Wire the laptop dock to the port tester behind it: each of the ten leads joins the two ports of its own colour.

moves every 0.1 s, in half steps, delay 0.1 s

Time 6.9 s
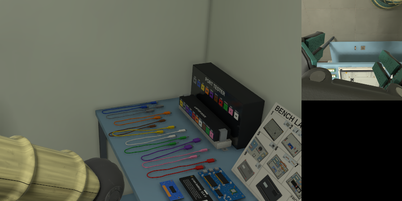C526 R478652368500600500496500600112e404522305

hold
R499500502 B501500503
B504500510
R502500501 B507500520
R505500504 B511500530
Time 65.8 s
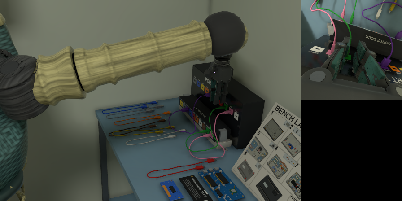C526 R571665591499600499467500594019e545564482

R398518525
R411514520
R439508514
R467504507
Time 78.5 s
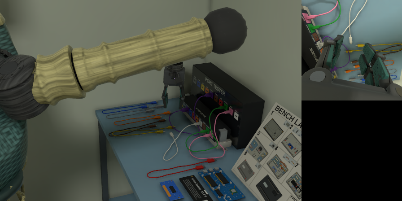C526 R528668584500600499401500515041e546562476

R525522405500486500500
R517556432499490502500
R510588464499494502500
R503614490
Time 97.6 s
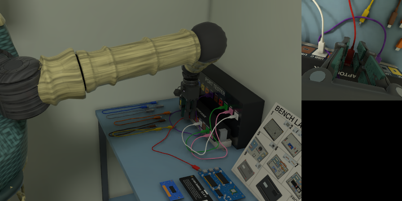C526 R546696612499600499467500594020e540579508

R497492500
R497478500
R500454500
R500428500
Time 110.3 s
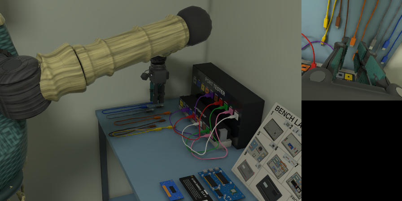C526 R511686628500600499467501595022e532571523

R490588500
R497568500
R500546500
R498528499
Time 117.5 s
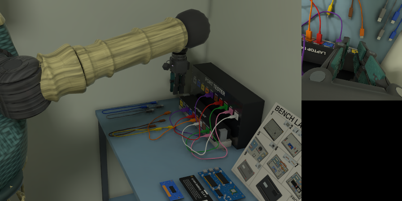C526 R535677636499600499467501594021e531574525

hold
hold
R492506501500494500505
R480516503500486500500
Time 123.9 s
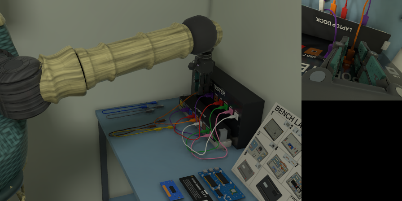C526 R562673629500600500467500594025e535577519

R489456491
R475460483
R449478468
R423502449
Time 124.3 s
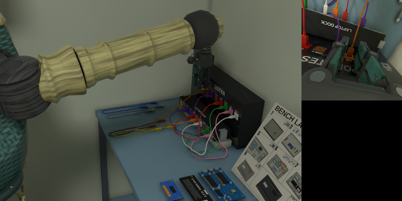C526 R559665627500600500467500594025e536571515

R407510437
R398514429
R393514429
R397514431
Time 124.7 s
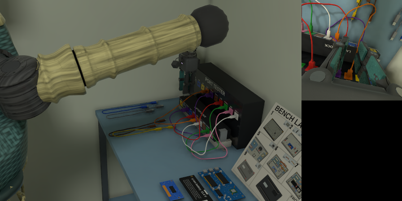C526 R541666615500600500467500594025e540565503

R405514437
R419512448
R447508464
R470504480
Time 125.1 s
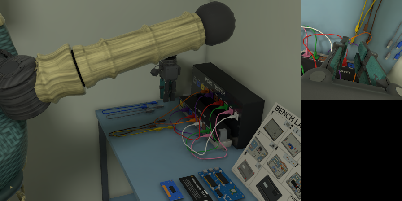C526 R520669601501600500467500594025e542561495

R486502492
hold
hold
R486504505499500502496
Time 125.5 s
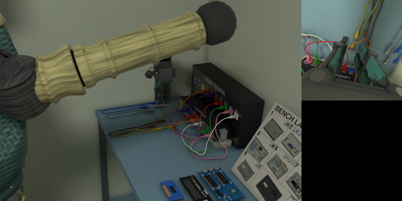C526 R516670599500600500467500594025e542561493

R473514509
R462538514
R459566514
R470596510
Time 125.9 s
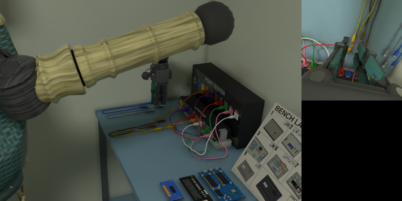C526 R512673600499600499467501594021e541562498

R488614503
R497610500
R503590500
R512558504502502501500
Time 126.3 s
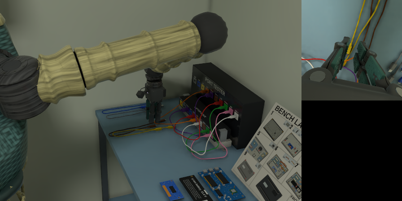C526 R508696602499600499467501594021e540573507

R524528511502504501500
R541510516501506498500
R551504519501508498500
R555502517500516500500
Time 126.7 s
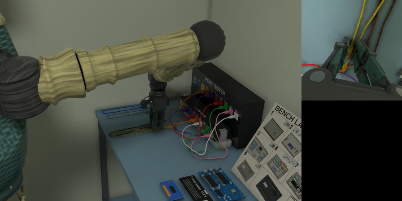C526 R513704604499600499470501595021e540578509

R550502513500522500500
R536504510501522498500
R518510506501518498500
R506508505498510499500
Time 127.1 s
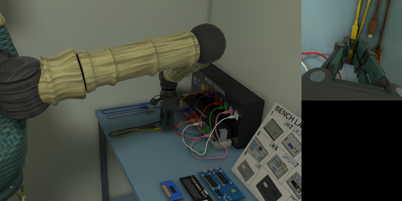C526 R523706607499600499483500599021e540580509

hold
hold
hold
hold
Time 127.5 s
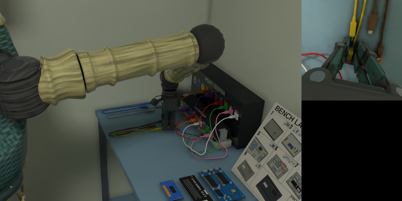C526 R524707607499600499487501599021e540581510

hold
hold
hold
R500500500500500500490
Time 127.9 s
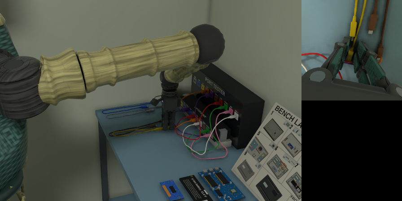C526 R524707607499600499487501599021e540581510

R500500500500500500490
R500500500500500500490
R498498499500500500494
R498498499500500500494
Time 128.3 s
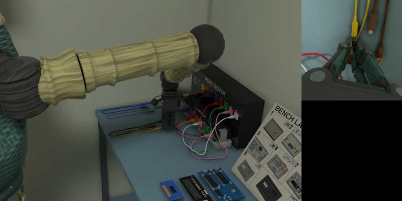C526 R524707607499600499487501599011e540581510

R500498500500500500495
R499498502
R497490500
R491480498
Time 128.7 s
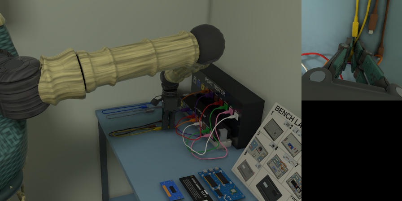C526 R524706607499600499487501599010e540581510

R471480495
R450484492
R437484490
R436476491
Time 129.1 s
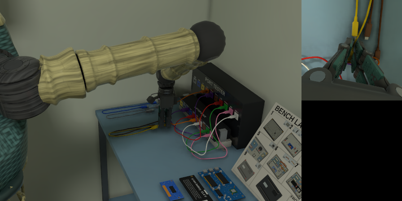C526 R519703606499600499487501599010e539578510

R460452497
R488432509499498502500
R516438535499494502500
R537456564500490500500
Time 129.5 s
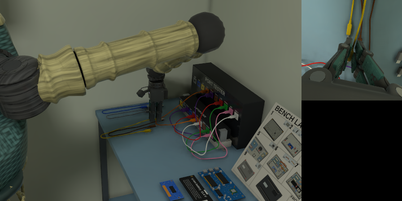C526 R510693606499600499487501599010e539571509

R552480587500486500500
R559494601501484498500
R561500602501484498500
R559504598501484498500
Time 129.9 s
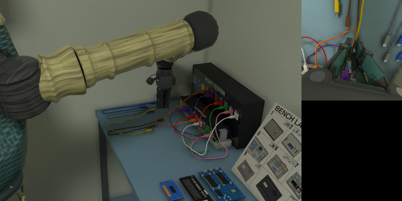C526 R520687623498600498477501597010e535574519

R548520579504488498500
R533536558504492498500
R518540529
R507532510501498498500
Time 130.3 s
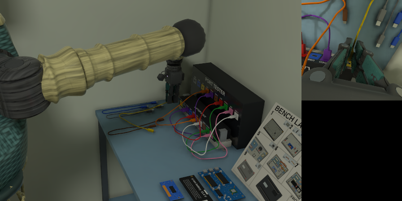C526 R531692640498600499468501595010e528584531

R502516501
hold
hold
R498500499
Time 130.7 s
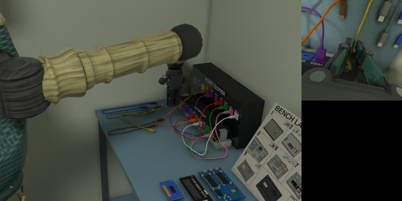C526 R532696641499600499468500595010e527587533

hold
hold
R506500502
R511500506
R515500507
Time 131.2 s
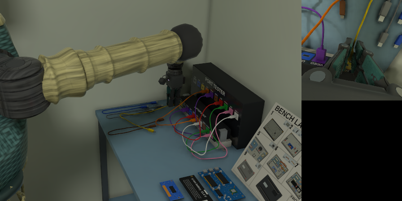C526 R532696641499600499468500595010e527587533

R518498506
R518500506
R522500507
R522500507
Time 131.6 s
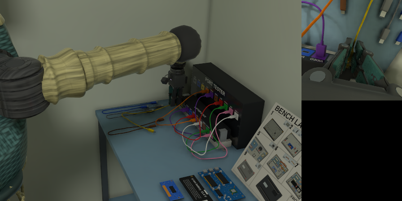C526 R534696642498600499468500595010e527589534

hold
R510500503
R504500501
R500500500
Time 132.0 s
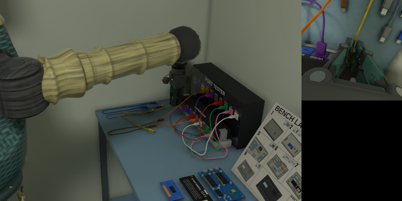C526 R535696643498600499467501595010e526590535

R498500499
hold
hold
R498498499500500500510
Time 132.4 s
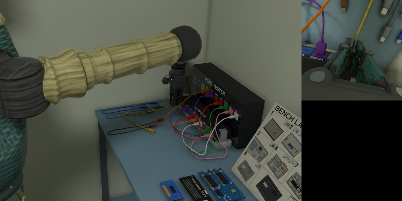C526 R535696643499600500467500595010e527589534

R498498499500500500505
hold
hold
hold
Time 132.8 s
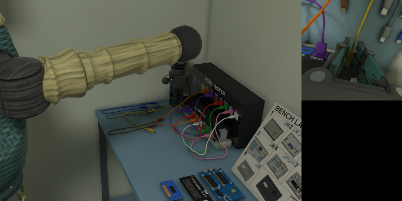C526 R535696642499600500467500595015e527589534

hold
R500492500
R500480500
R500454500
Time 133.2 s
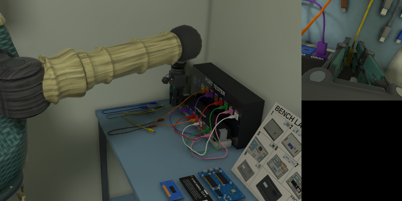C526 R535695643499600499467500595015e527588534

R498424499
R496408492500502500500
R491406483500506500500
R479426461500512500500
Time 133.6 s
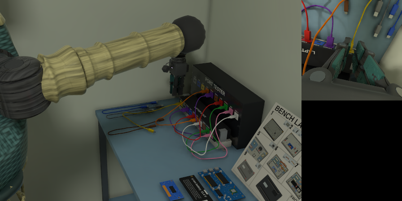C526 R535679641499600500469500595015e528580530

R463456434499522502500
R452482411499528502500
R447494399498530499500
R442498395497532500500
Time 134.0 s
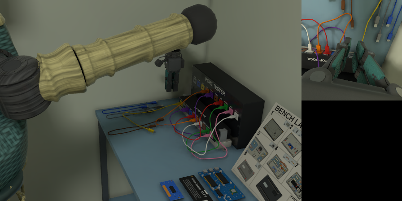C526 R527670626499600501485499599015e534568518

R439498395499534502500
R444498402499532502500
R449498408497528500500
R460500427497522500500
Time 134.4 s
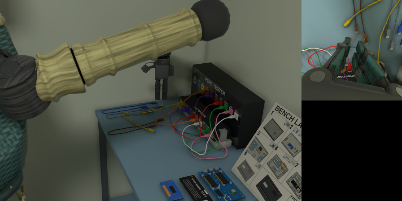C526 R514669605500600501509499600015e539560501

R474502452499516502500
R485502476499510502500
R494500491
R497500498
